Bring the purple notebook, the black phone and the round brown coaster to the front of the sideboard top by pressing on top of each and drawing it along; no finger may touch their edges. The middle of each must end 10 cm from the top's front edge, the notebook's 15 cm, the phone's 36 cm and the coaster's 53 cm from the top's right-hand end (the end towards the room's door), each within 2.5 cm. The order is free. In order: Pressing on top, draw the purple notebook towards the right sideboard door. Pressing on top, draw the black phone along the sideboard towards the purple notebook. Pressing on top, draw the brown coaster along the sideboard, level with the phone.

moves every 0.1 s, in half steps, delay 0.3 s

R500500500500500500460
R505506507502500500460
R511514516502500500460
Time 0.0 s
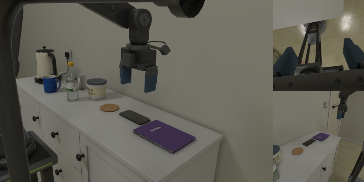C518 R501549413500600500570500428094

R522528534506500501500
R535544555510500500460
R543560567512498500460
R544566569512498500460
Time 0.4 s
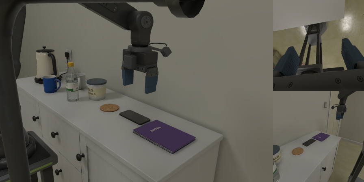C518 R503552417500600502570502428078

R544570569512500500460
R544572569512500500460
R545574567514500501460
R543576565514498501467
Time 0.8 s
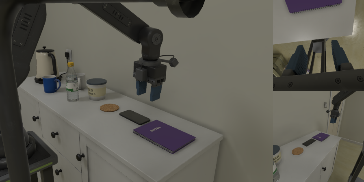C518 R514568433499599511570509429038

R542580562514498501500
R538582560514500501500
R535582553512500500500
R530580546510500500500
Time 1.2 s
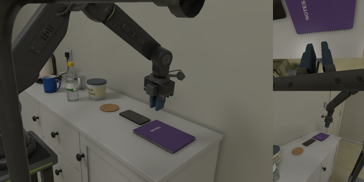C518 R522584446498598521571516431002

R524566537
R514546523
R506526511
hold
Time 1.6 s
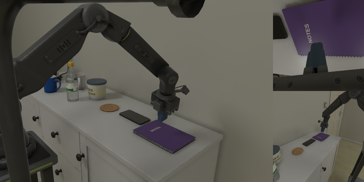C518 R528599455498596526570520432000

R502502500
hold
hold
R505512505
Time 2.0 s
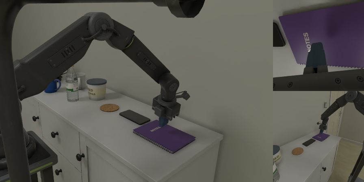C518 R529602456498596526570520432000

R510526512
R510536512
R505536507
R502534502
R500528500
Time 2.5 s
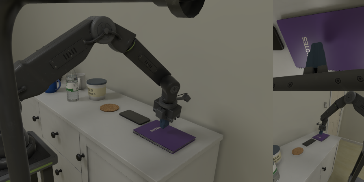C518 R530606457498596526570520432000

R495518495
R488518488
R475518471
R461520458
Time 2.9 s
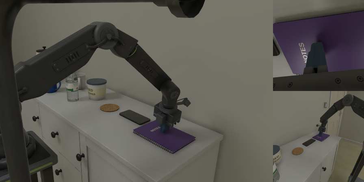C518 R530609458499596527571520432000

R452518451
R447518444
R442520439
R444520441
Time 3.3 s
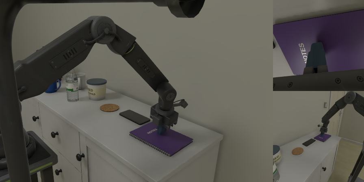C518 R523609449499596527570520432000

R447518446
R454520453
R466518465
R476518477
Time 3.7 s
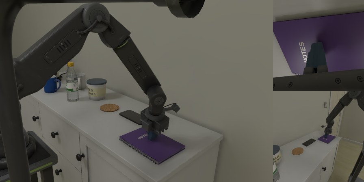C518 R514609438499596526570520432000

R482518487
R487518492
hold
hold
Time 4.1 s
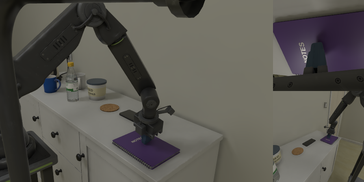C518 R511609435499596527570519432000

R492494497
R491470504
R492452543
R487454581
R484466603
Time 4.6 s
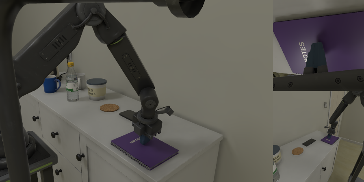C518 R509606436498596526570520432000

R480478610
R480488612
R482494613
R482498613
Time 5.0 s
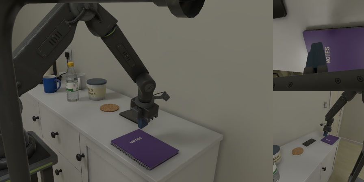C518 R506599457498597526570520432000

R482500613502500500500
R482504613
R482508609
R484512587
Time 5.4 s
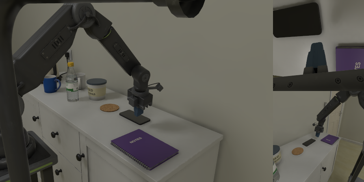C518 R502599478498596526570520432000

R489514559
R497510530
R500504510
hold
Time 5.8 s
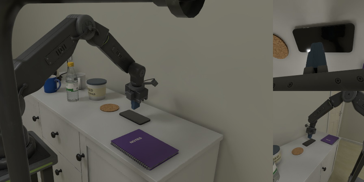C518 R499601497498596526570520432000

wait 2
R507514505
R512528510
R511536508
R505536505
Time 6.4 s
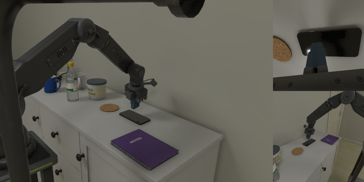C518 R500602498498596527570521432000

R502532502
R500528500
R495514495
R488512488
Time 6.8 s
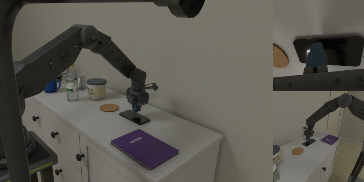C518 R501609499498596527570520432000

R474512475
R464512465
R453512455
R446512448
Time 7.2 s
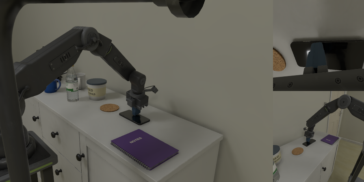C518 R500610498498596527570521432000

R443512445
R443512445
R443512443
R443512443
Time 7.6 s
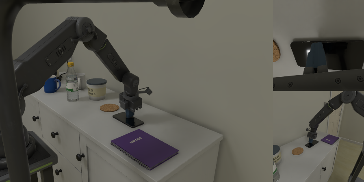C518 R490610488498596527570521432000

R448512448
R455512457
R465512467
R476512477
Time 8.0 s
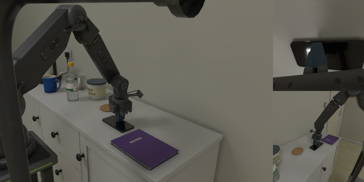C518 R479610478498596527570521432000

hold
R493512493
hold
hold
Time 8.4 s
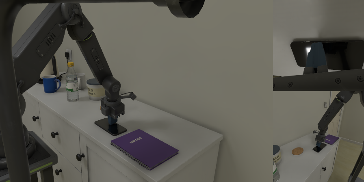C518 R475610474498596527570520432000

R494488497
R493464503
R492446543
R488452579
R485466603
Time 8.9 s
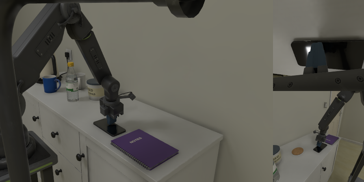C518 R474606474498596527570520432000

R484482609
R484492613
R482498613
R482502613
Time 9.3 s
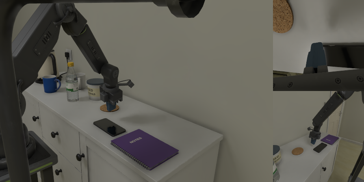C518 R471600496498596526570520432000

R484508609
R489514585
R491518559
R497512530
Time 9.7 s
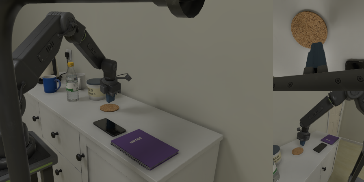C518 R467600519498596526570520432000

hold
hold
R500500500
hold
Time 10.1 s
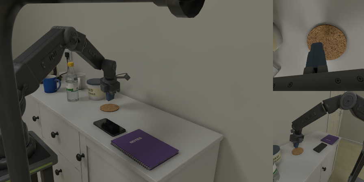C518 R467602524498596527570520432000

R503508505
R510522512
R514534513
R510538510
R505536505
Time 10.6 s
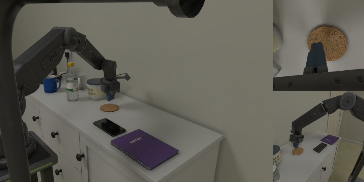C518 R468605526498596527570520432000

R502532502
R496522497
R492516490
R484518485
